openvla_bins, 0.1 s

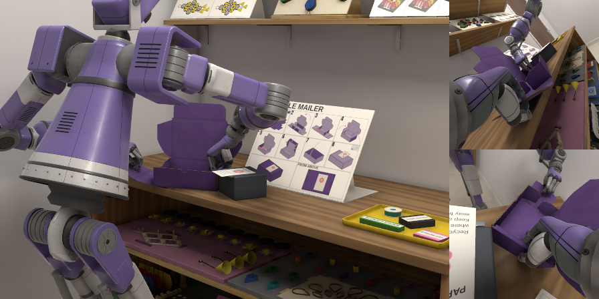R -11 88 2086, 11 98 17, -96 6 28, 4, tips 14 32 124, 23 51 125, 5 51 123, -10 43 56. L -294 74 2150, 52 82 22, -85 48 21, 0, tips 18 -31 107, 20 -47 104, 6 -43 69, -10 -41 61. Base. Camera 524, 0 -98 -19

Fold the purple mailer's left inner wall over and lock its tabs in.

128 128 128 128 128 128 0 128 128 128 128 128 128 128 128 128 128 128 128 128 128 128 128 128 128 0 128 127 127 128 128 128 128 128 127 128 128 127 128 128 128
